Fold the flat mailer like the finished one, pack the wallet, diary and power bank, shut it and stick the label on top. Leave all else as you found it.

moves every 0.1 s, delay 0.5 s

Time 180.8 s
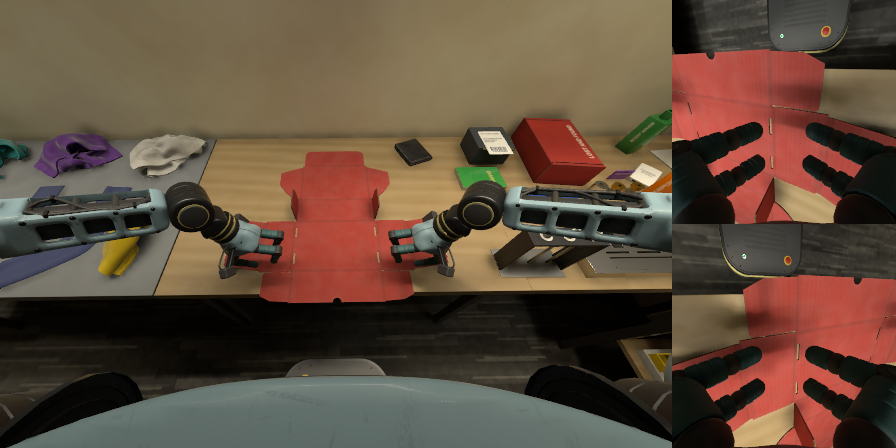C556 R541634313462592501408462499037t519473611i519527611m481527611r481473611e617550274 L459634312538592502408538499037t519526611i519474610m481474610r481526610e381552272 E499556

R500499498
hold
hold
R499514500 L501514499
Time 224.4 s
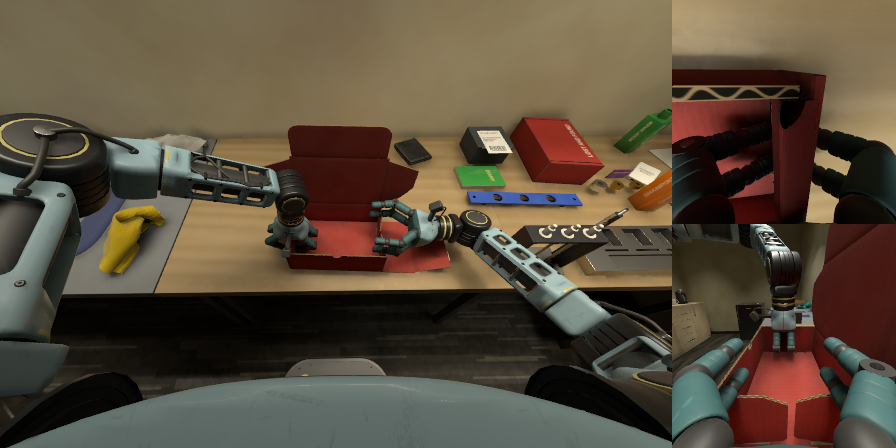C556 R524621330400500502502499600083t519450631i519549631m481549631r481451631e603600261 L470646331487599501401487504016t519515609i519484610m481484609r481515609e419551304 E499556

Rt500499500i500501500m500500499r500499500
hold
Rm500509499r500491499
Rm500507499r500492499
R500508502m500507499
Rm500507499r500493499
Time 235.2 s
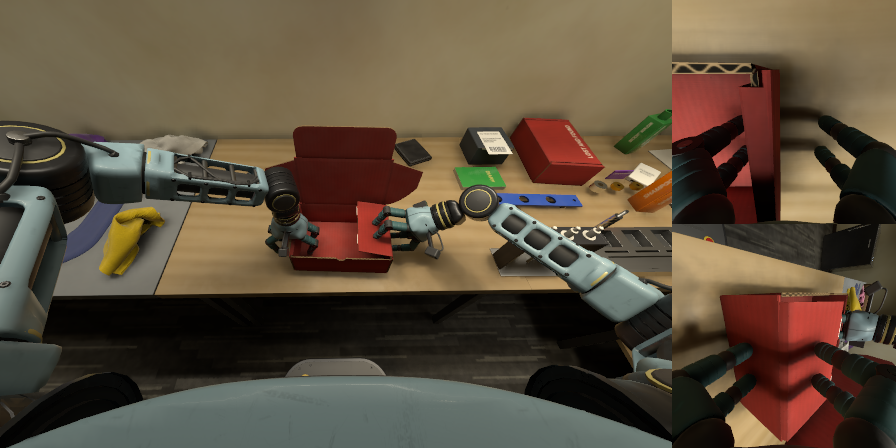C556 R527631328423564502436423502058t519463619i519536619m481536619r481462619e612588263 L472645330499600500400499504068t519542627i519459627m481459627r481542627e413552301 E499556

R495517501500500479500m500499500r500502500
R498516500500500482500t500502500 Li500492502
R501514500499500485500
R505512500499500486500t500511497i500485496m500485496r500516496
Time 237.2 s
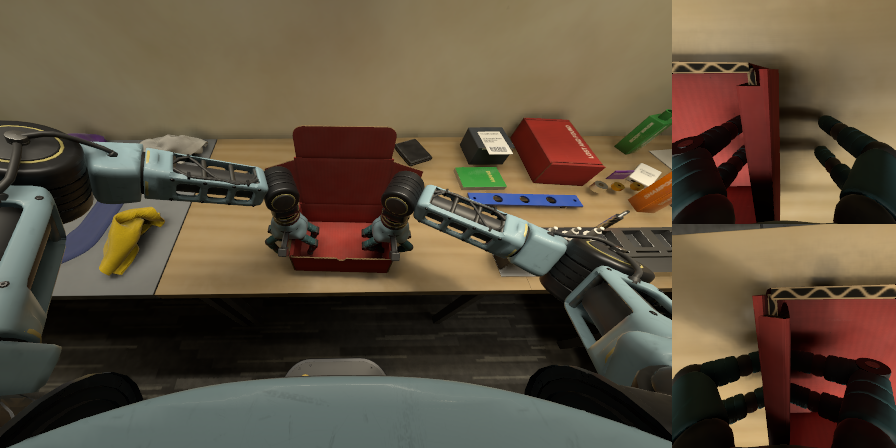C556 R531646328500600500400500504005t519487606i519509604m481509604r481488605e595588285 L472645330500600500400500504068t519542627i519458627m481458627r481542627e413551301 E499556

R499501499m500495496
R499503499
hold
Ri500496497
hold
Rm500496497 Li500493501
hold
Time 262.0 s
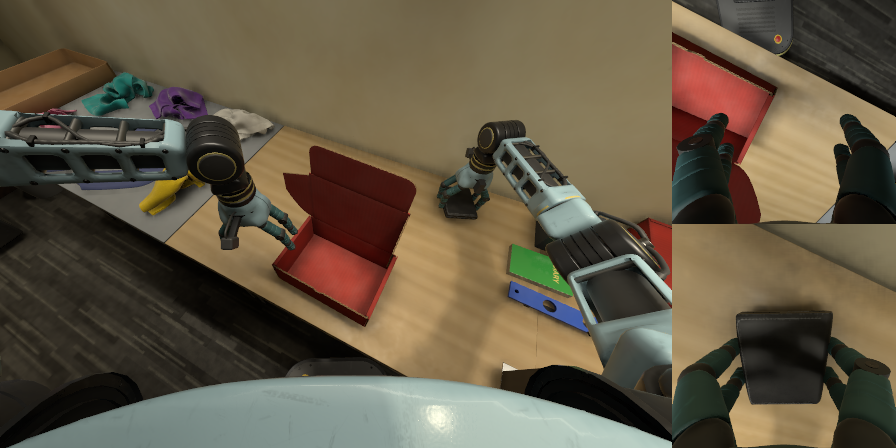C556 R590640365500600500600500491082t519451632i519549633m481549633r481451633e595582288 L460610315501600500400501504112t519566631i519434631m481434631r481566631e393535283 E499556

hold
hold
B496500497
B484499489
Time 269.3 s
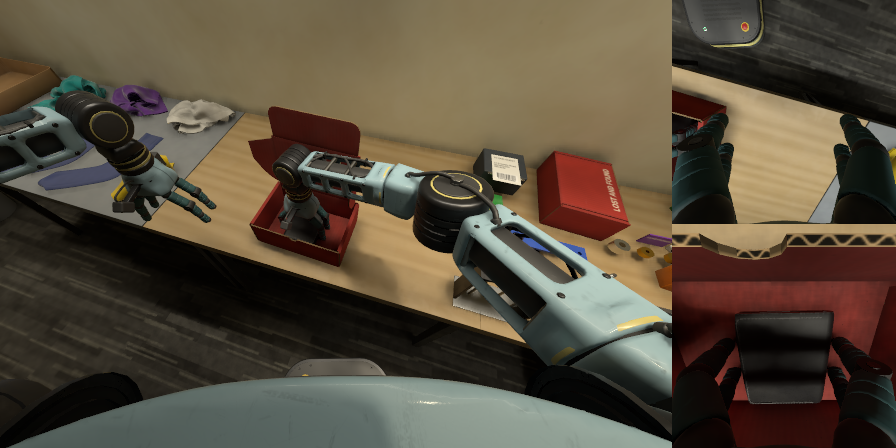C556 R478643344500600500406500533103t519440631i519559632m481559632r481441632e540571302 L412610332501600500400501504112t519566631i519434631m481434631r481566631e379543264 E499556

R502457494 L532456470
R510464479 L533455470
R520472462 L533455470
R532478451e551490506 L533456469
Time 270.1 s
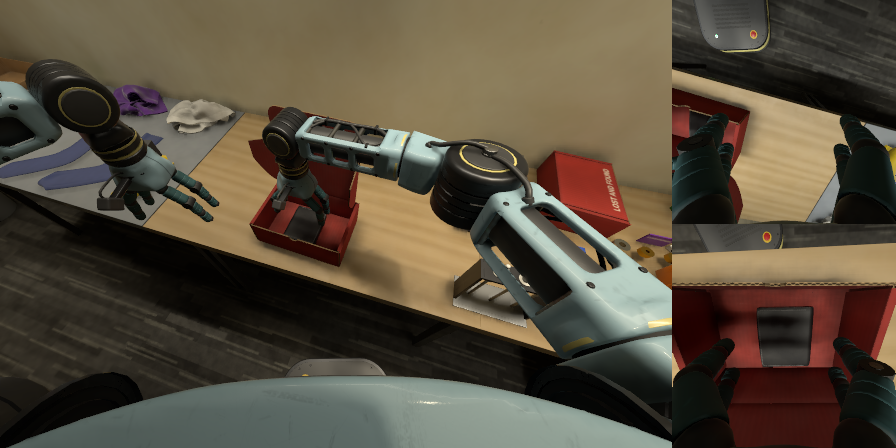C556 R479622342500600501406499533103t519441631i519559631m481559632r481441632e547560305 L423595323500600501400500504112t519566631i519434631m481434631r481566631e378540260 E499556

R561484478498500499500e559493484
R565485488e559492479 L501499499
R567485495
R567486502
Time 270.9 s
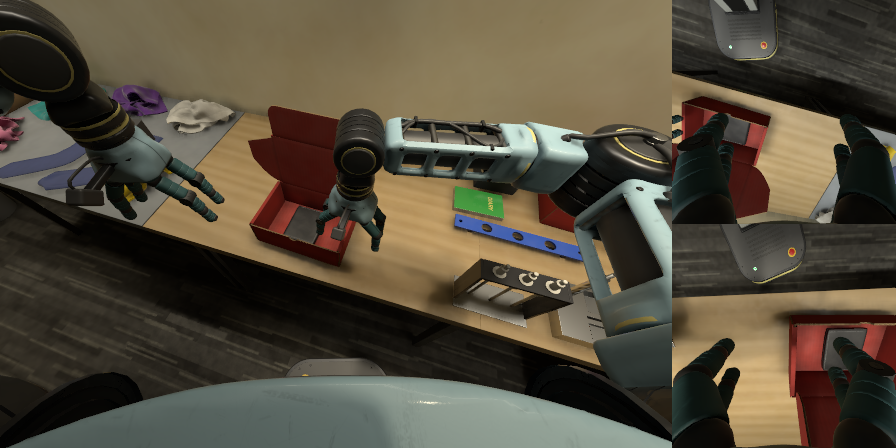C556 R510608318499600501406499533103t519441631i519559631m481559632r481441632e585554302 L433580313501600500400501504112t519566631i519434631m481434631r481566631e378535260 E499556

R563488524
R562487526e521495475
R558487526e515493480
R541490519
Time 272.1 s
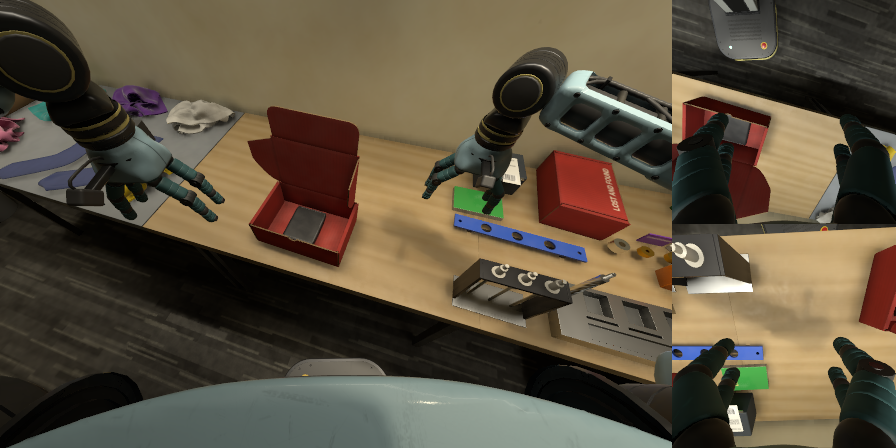C556 R563597333500600500406500533103t519441631i519559631m481559632r481441632e615550278 L433580313501600500400501504112t519566631i519434631m481434631r481566631e378535260 E499556

L502499500
R501500499
hold
hold
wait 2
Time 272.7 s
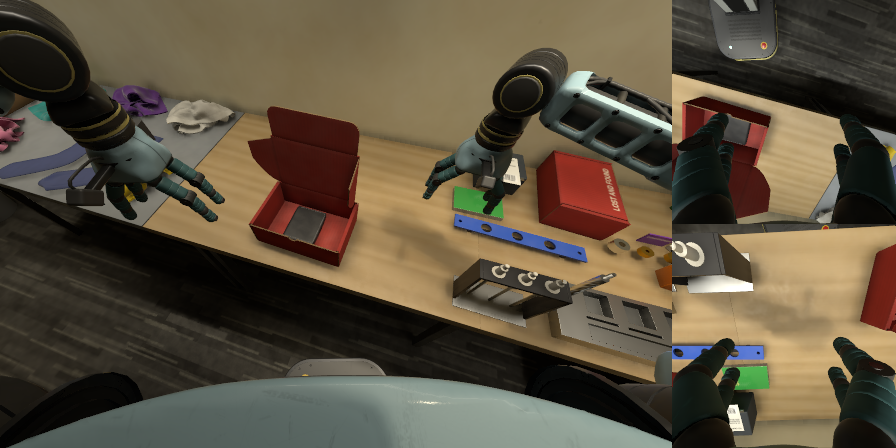C556 R563598333500600500406500533103t519441631i519559631m481559632r481441632e615550278 L433580313501600500400501504112t519566631i519434631m481434631r481566631e378535260 E499556

B500498499
B500491495
B501481490
B501470485
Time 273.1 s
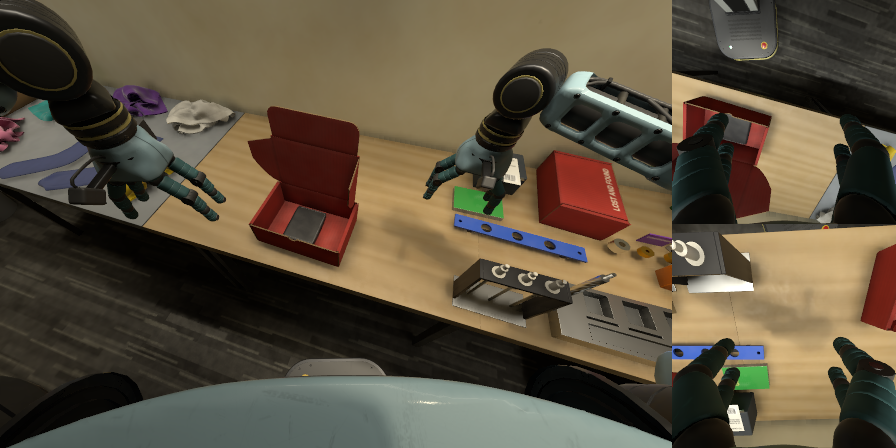C556 R563598333500600500406500533103t519441631i519559631m481559632r481441632e615550278 L434580313501600500400501504112t519566631i519434631m481434631r481566631e378535261 E499556

B502460480
B502452476
R502500499 B502445472
B501440469
B501435467
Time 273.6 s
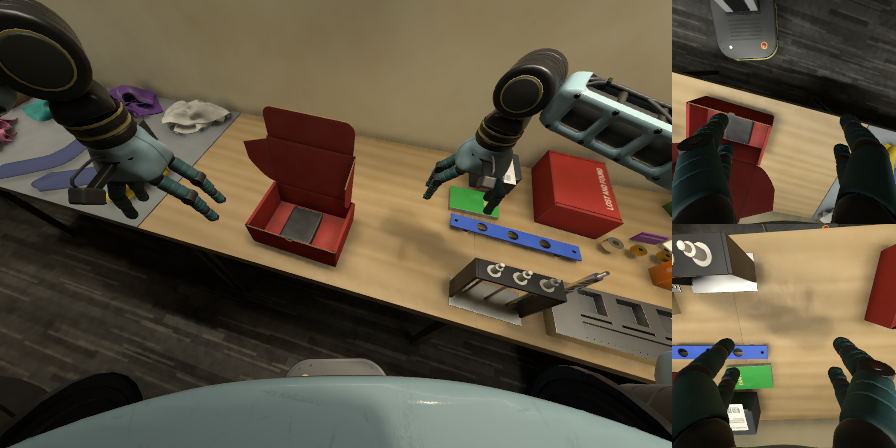C556 R564597333501600500406501533103t519441631i519559631m481559632r481441632e617550278 L434580313501600500400501504112t519566631i519434631m481434631r481566631e380535261 E499556

B501433466
B501431465
B501432465
B502435466
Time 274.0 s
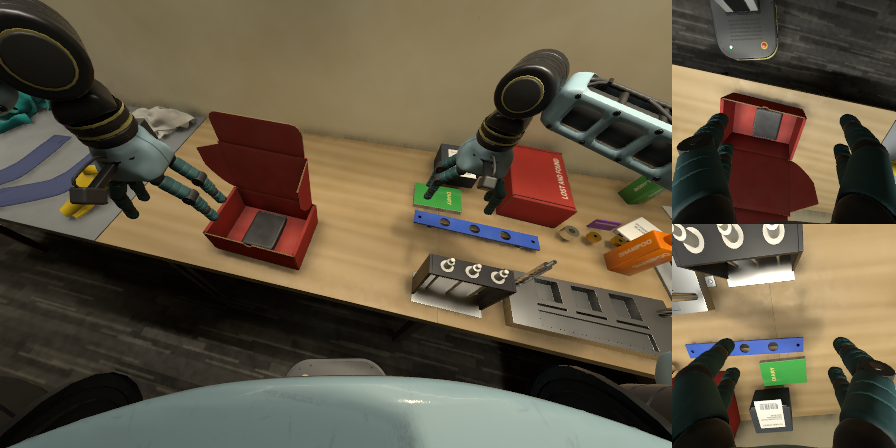C556 R564598333500600500406500533103t519441631i519559631m481559632r481441632e616550277 L434580313501600500400501504112t519566631i519434631m481434631r481566631e379535260 E499556

B502439469
B501444472
B501451475
B501459479
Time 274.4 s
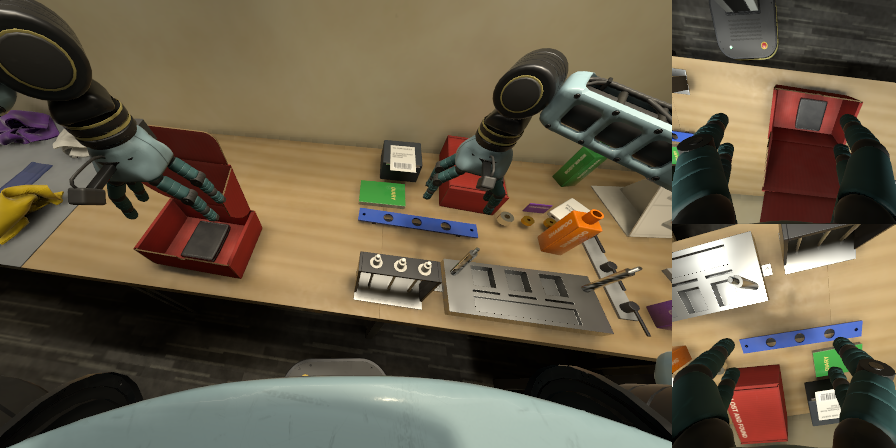C556 R563598333500600500406500533103t519441631i519559631m481559632r481441632e615550277 L434580313501600500400501504112t519566631i519434631m481434631r481566631e378535260 E499556

B501468483
B501478489
B501489494
hold
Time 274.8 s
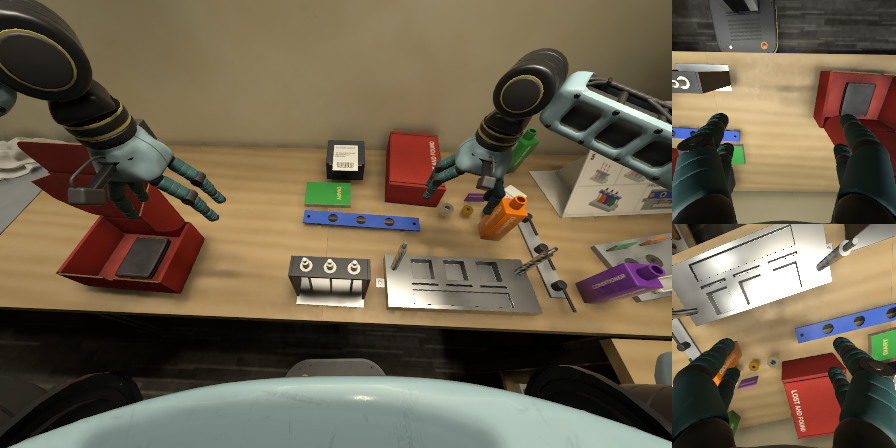C556 R563598333500600500406500533103t519441631i519559631m481559632r481441632e614550277 L433580313500600500400500504112t519566631i519434631m481434631r481566631e377535260 E499556

hold
hold
hold
hold
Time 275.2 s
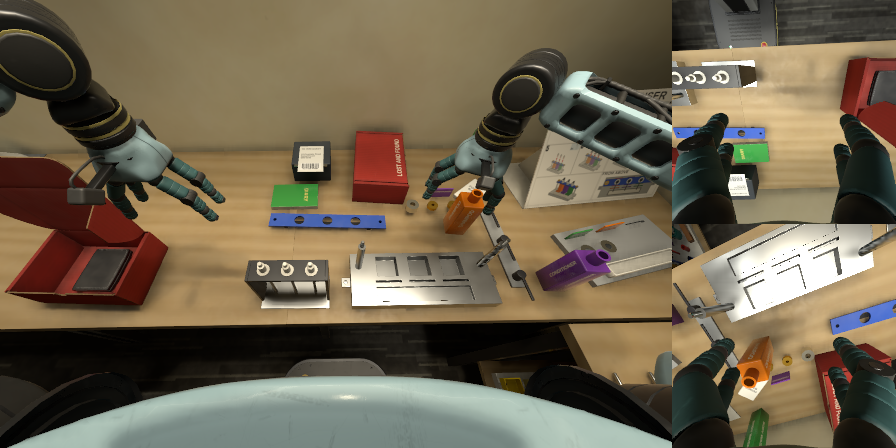C556 R562598333500600500406500533103t519441631i519559631m481559632r481441632e614550278 L433580313500600500400500504112t519566631i519434631m481434631r481566631e377535260 E499556

B500498500
B502490503
B504477507
B506467510
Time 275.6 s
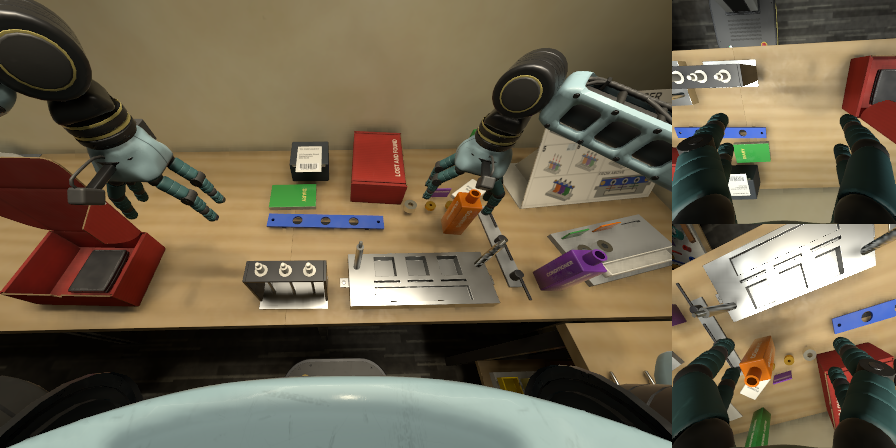C556 R563597333500600500406500533103t519441631i519559631m481559632r481441632e616550278 L434580313501600500400501504112t519566631i519434631m481434631r481566631e379535261 E499556

B505468509
B503480505
hold
hold
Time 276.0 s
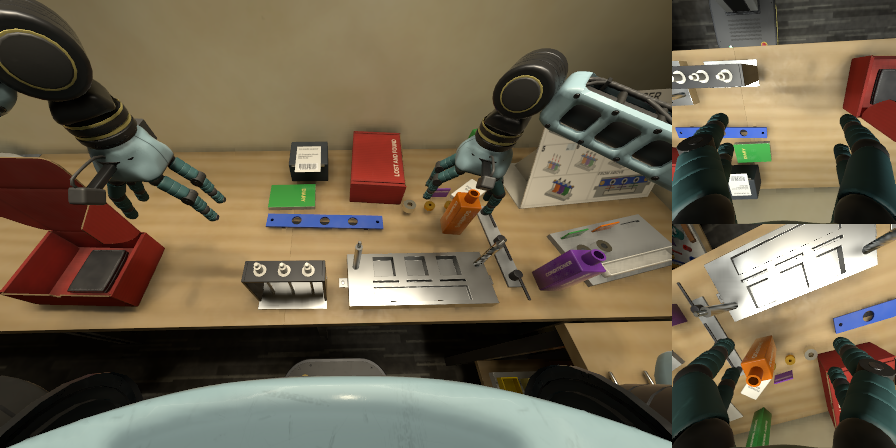C556 R563597333500600500406500533103t519441631i519559631m481559632r481441632e616550278 L434580313501600500400501504112t519566631i519434631m481434631r481566631e379535261 E499556

hold
hold
hold
hold
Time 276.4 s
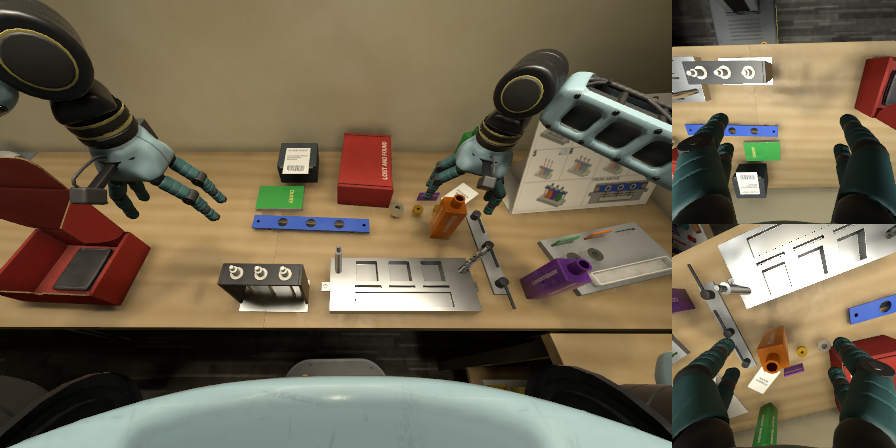C556 R562598333499600500406499533103t519441631i519559631m481559632r481441632e612550277 L433580313500600500400500504112t519566631i519434631m481434631r481566631e375535260 E499556

hold
hold
hold
hold
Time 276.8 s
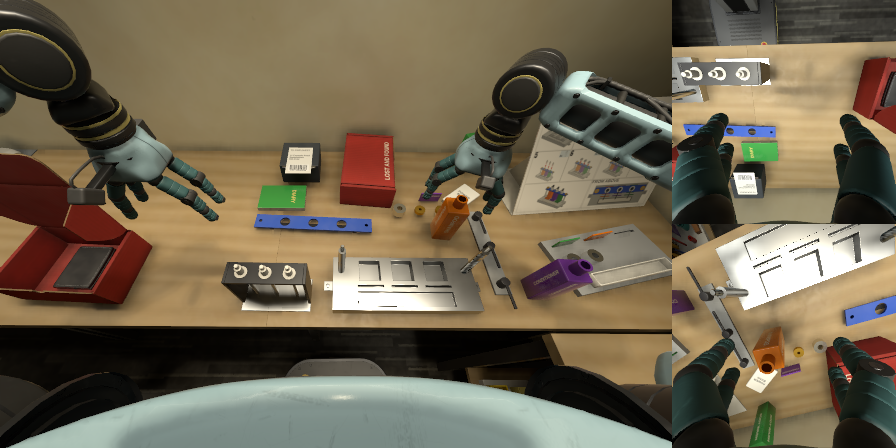C556 R564597333501600500406501533103t519441631i519559631m481559632r481441632e617550278 L434580313501600500400501504112t519566631i519434631m481434631r481566631e380535261 E499556

hold
R514509514501506499500t500503501i500498500m500499500r500501500 L504513516500488500500t500498500i500503500m500502500r500498500
R527517529502512499500t500512501i500489500m500489500r500511500 L507527534500475500500t500497501i500504501m500504501r500496501
R538523542503516498500t500512500i500489500 L510538549500464500500t500493502i500510503m500510503r500490503
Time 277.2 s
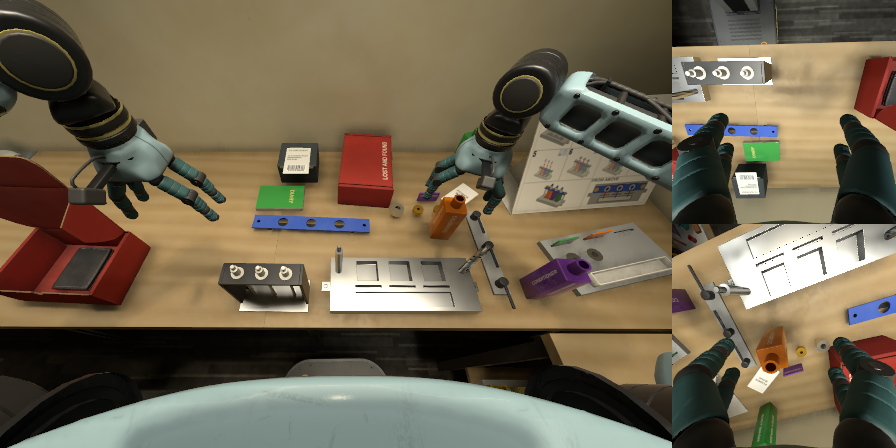C556 R563598333500600500406500533103t519441631i519559631m481559632r481441632e615550278 L433580313501600500400501504112t519566631i519434631m481434631r481566631e378535260 E499556

R542523546503517498500i500490499m500490499r500510499 L512540554500460500500t500499500i500502500m500501500r500499500
R543521547504518497500t500503500i500492501m500493501r500507501 L513539555501458501500t500496501i500506502m500505502r500495502e528497542
R543520546504518497500t500501500i500498500m500498500r500502500 L513537555501457501500t500501499i500499499m500498499r500502499e532498542
R541523545504518497500t500507500i500491500m500491500r500509500 L513536554502456501500t500496501i500505501m500505501r500495501e535503542
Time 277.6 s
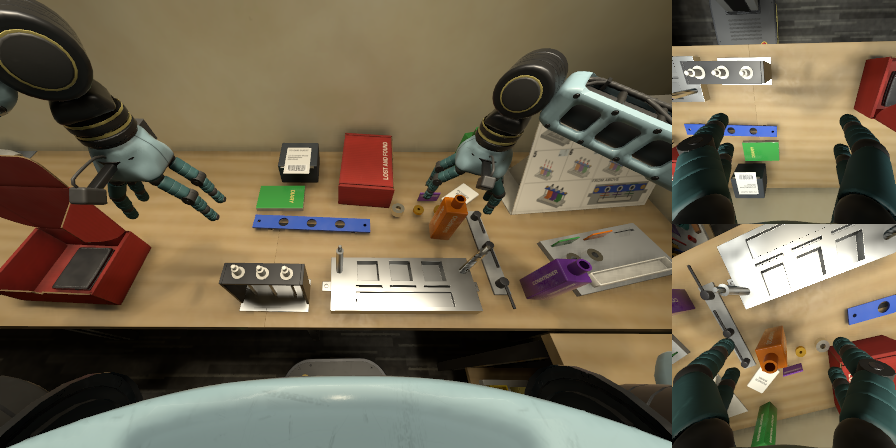C556 R564598334500600500406500534102t519441631i519559631m481559632r481441632e615550278 L434581314501600500400501501112t519566631i519435631m481434631r481566631e378535261 E499556

R540528543504518497500t500515499i500480499m500480499r500520499 L514537555502455500500t500501499i500498499m500498499r500502499e538508541
R537535540504518497500t500499499i500502499m500501499r500499499 L514539554502455500500t500496501i500505501m500504501r500495501e541514540
R533542537504517497500t500494500 L514542552502456500500t500501499i500498499m500497499r500502499e543520538
R529549532504516497500 L514545548502459500500t500502499i500496498m500497498r500503498e545525535
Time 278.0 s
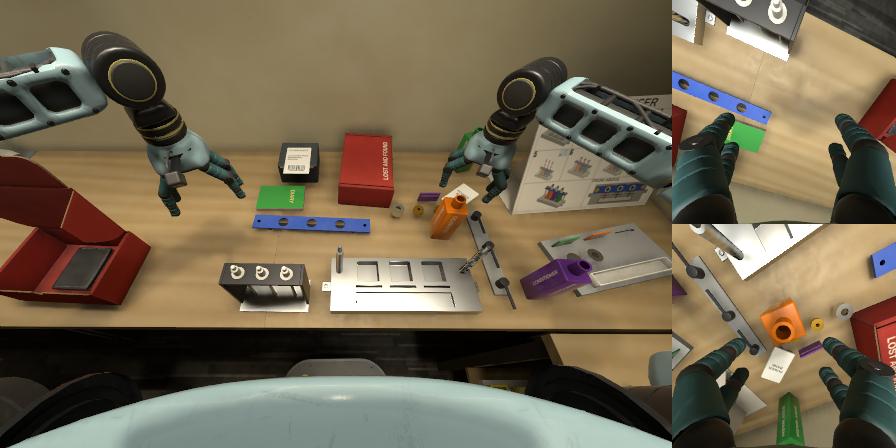C556 R577606349502600502414501552079t519453631i519548631m481548631r481452631e613553280 L437594331501600498409500459105t519562632i519440632m481439633r481561633e386534274 E499556

R524551525504514497500i500506500 L514549544502462500500
R515537515503510498500m500503500 L513554538502466500500i500496499
R507520507 L512554532502471500500
L508539520502480500500
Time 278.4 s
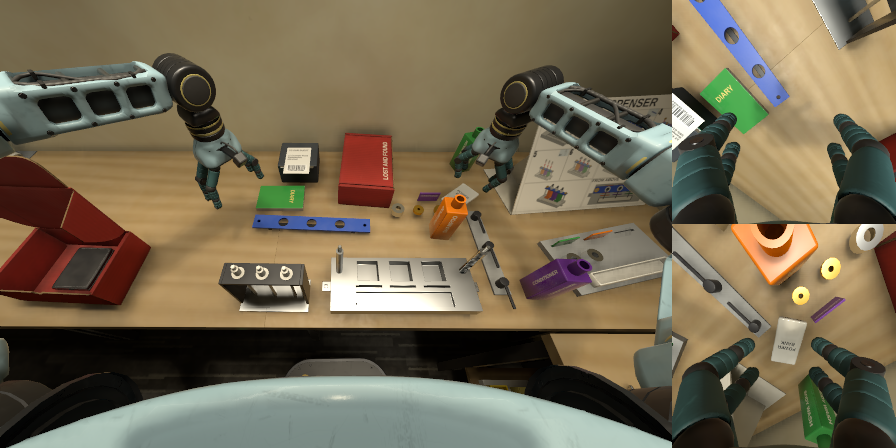C556 R591615364506600504427501569057t519462631i519535631m481535632r481464632e606556287 L442606350500600499441499419102t519560632i519442633m481441633r481559633e399535289 E499556

L504521509
hold
L500501499
hold
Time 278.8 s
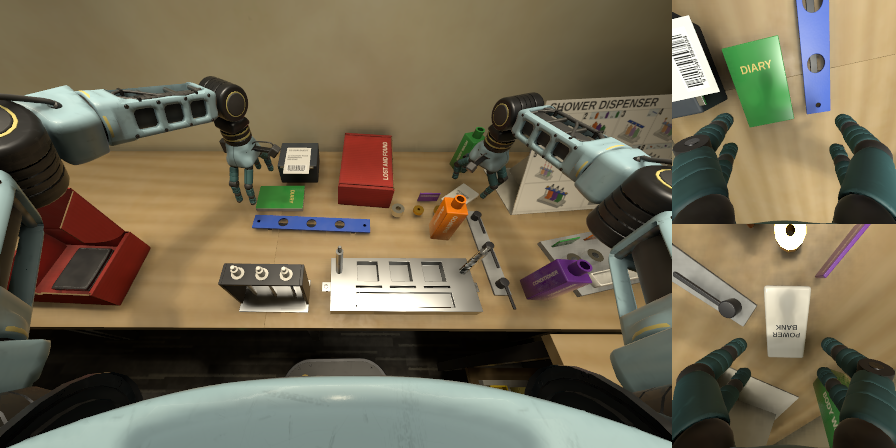C556 R599631374509599506440501580077t519453631i519547631m481546631r481454631e596562294 L447623365500600499483499401107t519561631i519439631m481438631r481561631e414545299 E499556

hold
hold
hold
R498498498 L498499498
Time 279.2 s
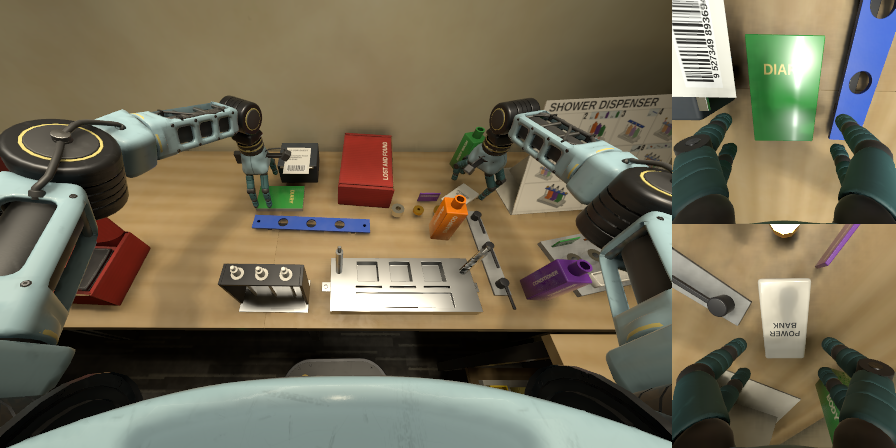C556 R600633374510599507441500581078t519453631i519547631m481547631r481453631e595563295 L449633371500600500501500400108t519562631i519438631m481438631r481562631e422553302 E499556

hold
hold
hold
hold
R499508498t500502500i500496500m500496500r500504500 L500509499t500497501i500504501m500504501r500496501
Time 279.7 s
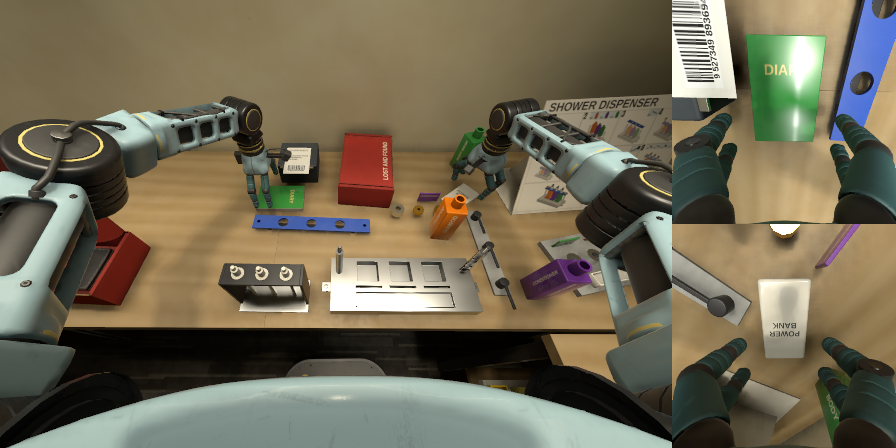C556 R600633375510599507441500581078t519453631i519547631m481547631r481453631e595563295 L449633371500600500501500400108t519562631i519438631m481438631r481562631e422553303 E499556

R499517498t500510500i500485500m500485500r500516500 L500518499t500490502i500515503m500516503r500484503
R499523498t500503500i500495500m500494500r500506500 L500524499500499500500t500496501i500505502m500505502r500495502
R499522498t500512499i500482499m500482499r500518499 L500524499t500489502i500517503m500517503r500483503
R499519498t500497500i500504500m500505500r500494500 L499521499t500500499i500501500m500500499r500499500
R499516497 L499517498t500491500i500514500m500514500r500486500
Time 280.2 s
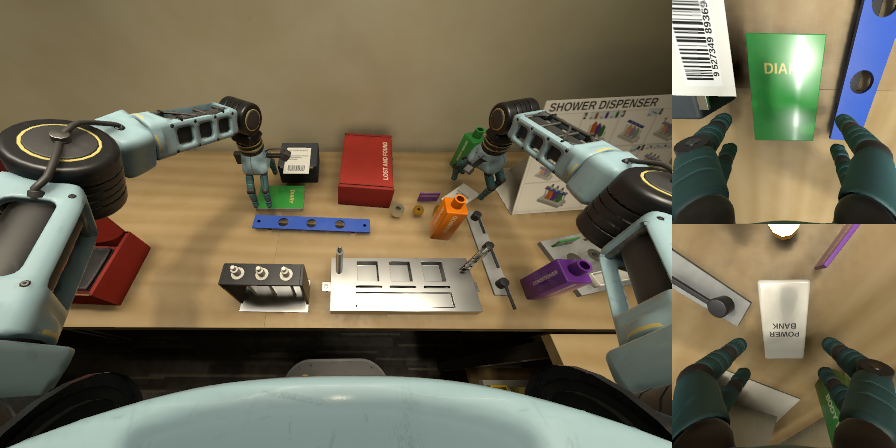C556 R600633375510599507441500581078t519453631i519547631m481547631r481453631e595563295 L449633371500600500501500400108t519562631i519438631m481438631r481562631e421553302 E499556

R499511497i500510500 L500513498t500507498i500490497m500490497r500508497
Lt500507498i500490496m500490497r500508497
R499501499i500502500 Lt500508498i500489496m500489497r500510497
Rt500506500i500495500m500494500r500506500 Lt500496499i500501498m500502498r500498498
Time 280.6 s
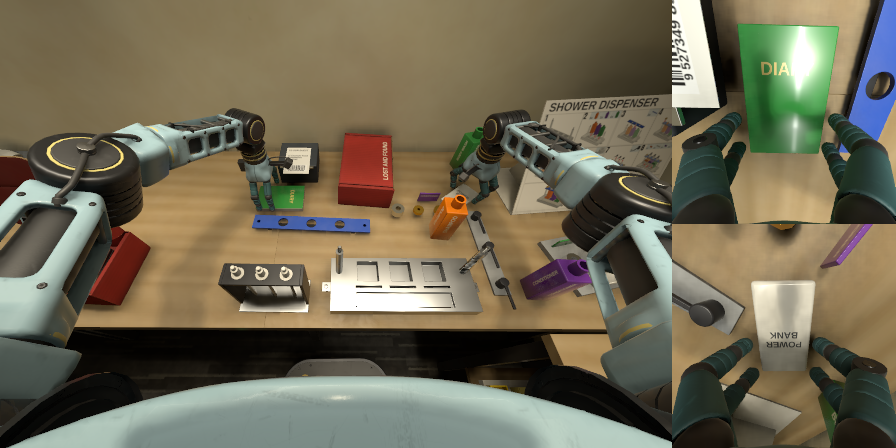C556 R599640374510599507441500581056t519462631i519535631m481534631r481466631e593566296 L449641371500600500501500400087t519552633i519450634m481450634r481550634e424557303 E499556

Rt500511500i500488500m500488500r500512500 Lt500487500i500512500m500511500r500488500
Rt500511500r500512500 Lt500487501i500514501m500513501r500486501
Rt500504499i500494499m500494499r500506499 Lt500497501i500506501m500505501r500494501
Rt500510498i500483497m500482497r500518497 Lt500492502i500515502m500515502r500487502
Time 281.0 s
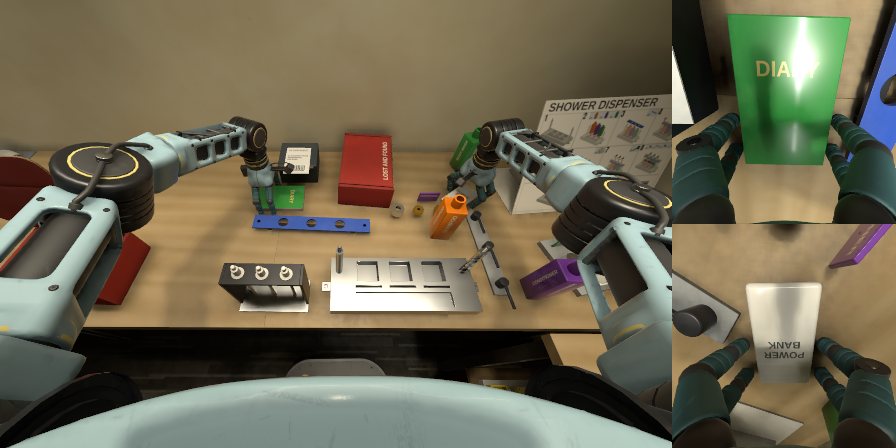C556 R599644374509599507441500581070t519457631i519542631m481543631r481457631e591568296 L449644371500600500501500400098t519558631i519443632m481443632r481557631e426561303 E499556

Rt500519496i500470492m500470492r500530492 Lt500482501i500529500m500529500r500473500
R499498498t500521495i500467490m500466490r500534490 L499498498t500476500i500536498m500537498r500465498
R499494498 L499494498r500465497
R499487498 L499488498t500477499e500492502
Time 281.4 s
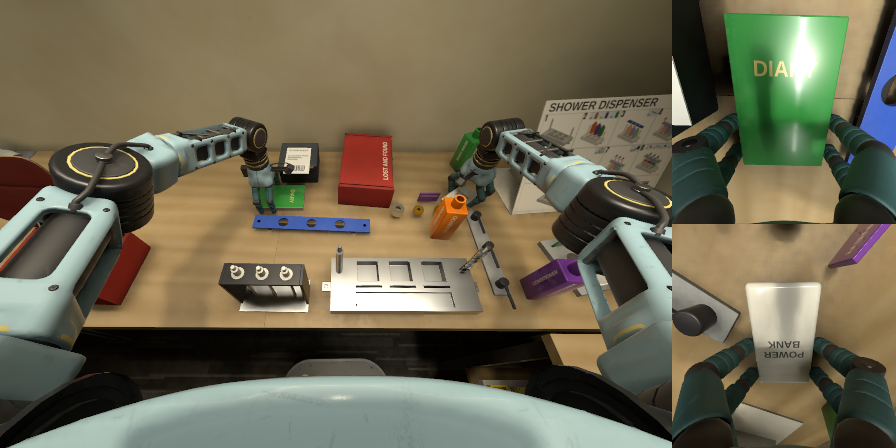C556 R599644374509599507441500581057t519464631i519537631m481536631r481464631e591568296 L449645371500600500501500400087t519551631i519448631m481447631r481551631e426561303 E499556

R499478498i500467491 L499482498m500535497
R499471498e507485498 L499478497
R500463498501501500500 L495475488
R499457498500501500500 L491471477
R499449497499501502500 L484462467
R498443497497500503500 L483455462
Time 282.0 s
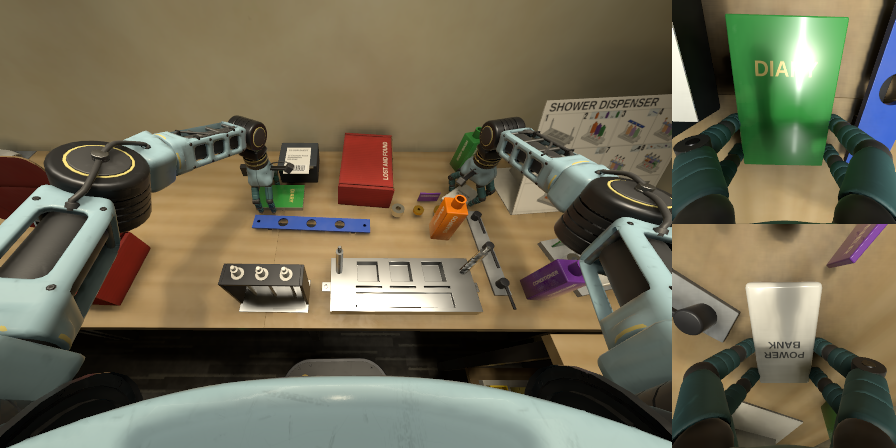C556 R599643374510599507441500581054t519465630i519535631m481535631r481465631e592568295 L449643371500600500501500400084t519550631i519450631m481450632r481550631e425560303 E499556

R499440498497500505500 L494453459e464465479
R499439498496500506500 L511457457e477467482
R501440499496500506500 L523460457e486472486
R501443499496500506500 L529462457e491476488
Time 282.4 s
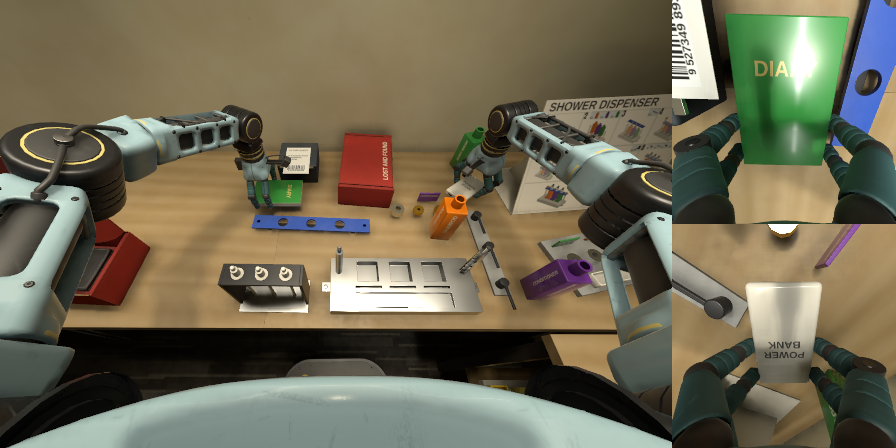C556 R599632374510599507441500581054t519465630i519535631m481535631r481465631e596562294 L448636368500600500501500400084t519550631i519450631m481450632r481549631e419552301 E499556

R500459499497500504500 L529462457e494478489
L529462456
L529462456
L530462457
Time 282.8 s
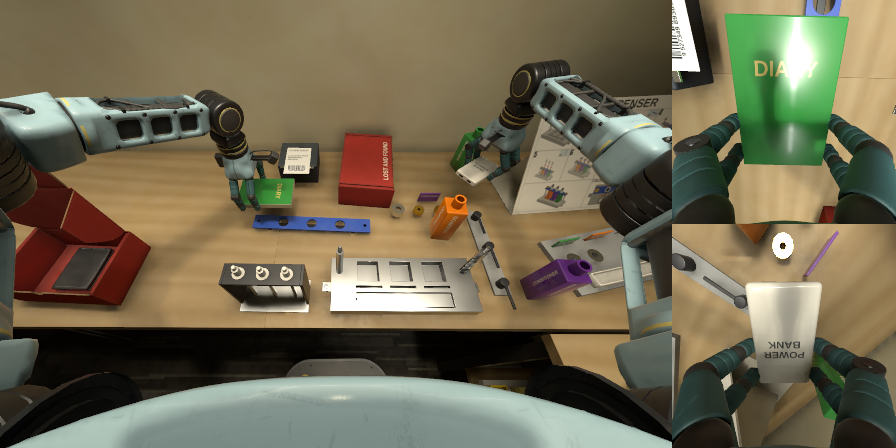C556 R599613374505600504442500581054t519465630i519535631m481535631r481465631e598555295 L446621356500600501501501400084t519550631i519450631m481450632r481549631e406540294 E499556

L530462457
L530462457e506479494
L529462456e508478494
L529462457e510477494
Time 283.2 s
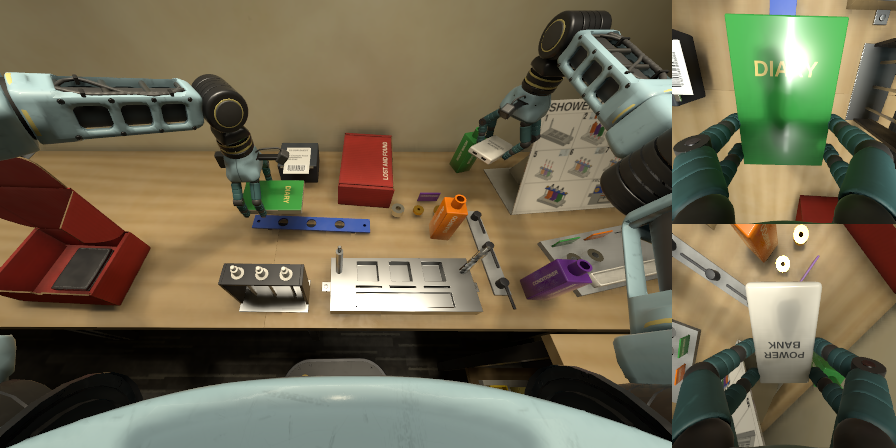C556 R599598374500600500441499581054t519465630i519535631m481535631r481465631e593549297 L455608342500600501501501400084t519550631i519450631m481450632r481549631e402531290 E499556

L529462457
L528464459
L520474470
hold
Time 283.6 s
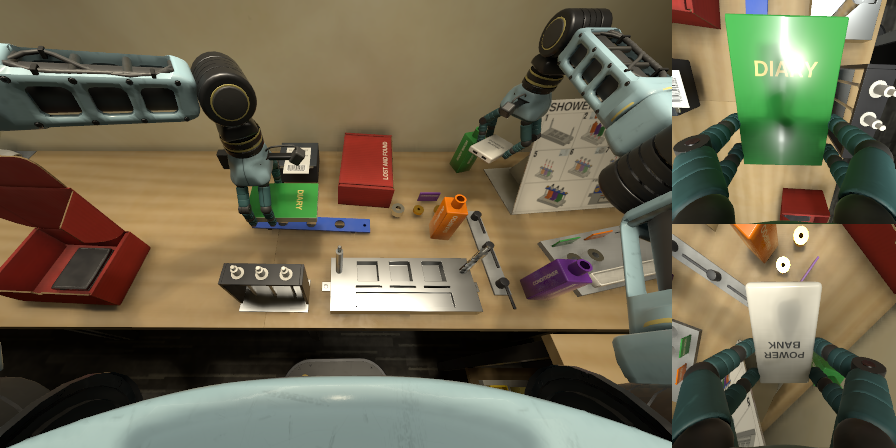C556 R599598374500600500441500581054t519465630i519535631m481535631r481465631e592548298 L465596328500600501501501400084t519550631i519450631m481450632r481549631e402525286 E499556

hold
hold
hold
hold
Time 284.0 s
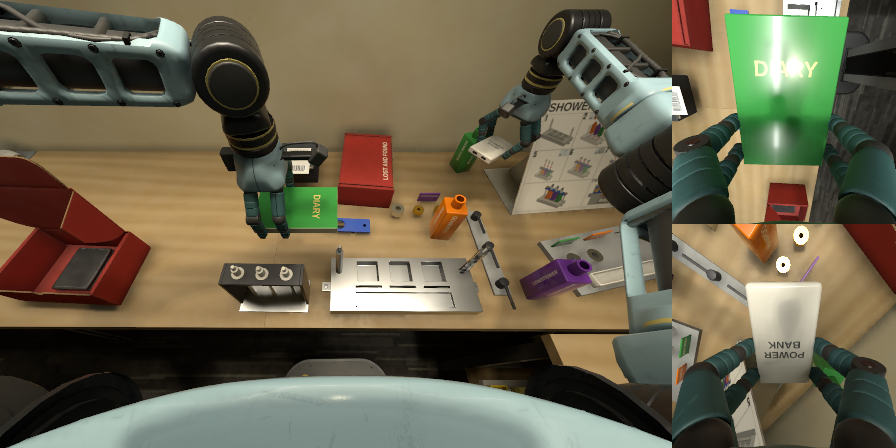C556 R599598375500600500441500581054t519465630i519535631m481535631r481465631e592549298 L475584314500600501501501400084t519550631i519450631m481450632r481549631e405517284 E499556

hold
hold
R499498497
hold
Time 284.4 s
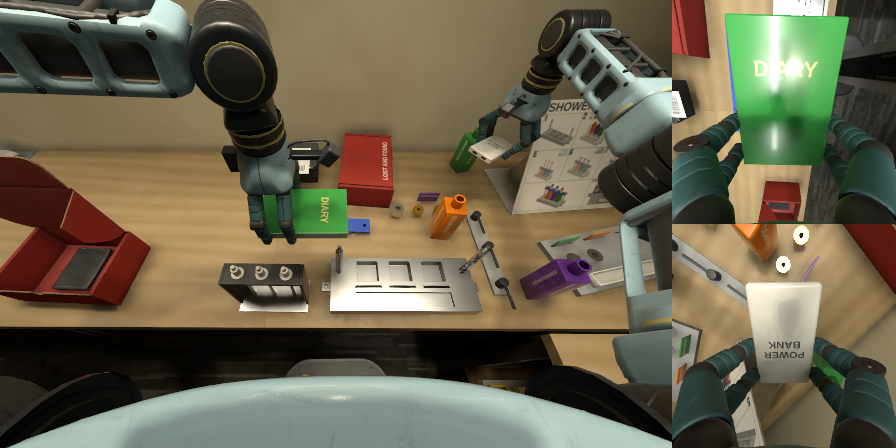C556 R599598375500600500441500581054t519465630i519535631m481535631r481465631e592549298 L478580310500600500501500400084t519550631i519450631m481450632r481549631e406515284 E499556

R499498497
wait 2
B500502500
B499506500
B498514499
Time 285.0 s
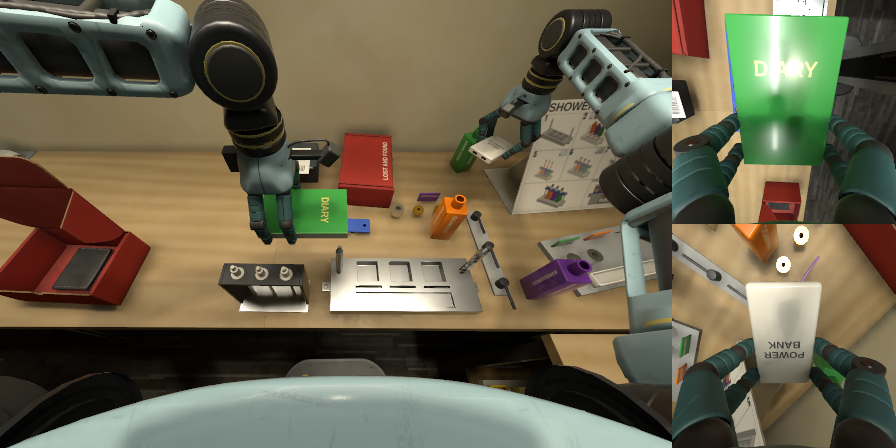C556 R599598374500600500441500581054t519465630i519535631m481535631r481465631e593549298 L478580310500600500501500400084t519550631i519450631m481450632r481549631e406515284 E499556

B497522498
B496530498
B496536498
B495543497
B494549496
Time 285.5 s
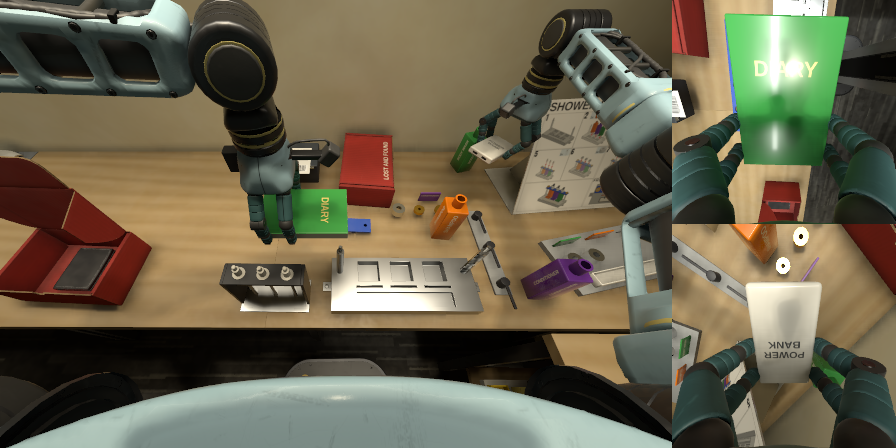C556 R599598374500600500441500581054t519465630i519535631m481535631r481465631e592549297 L478580310500600500501500400084t519550631i519450631m481450632r481549631e406515284 E499556

B493555496
B493559496
B492564496
B491568496
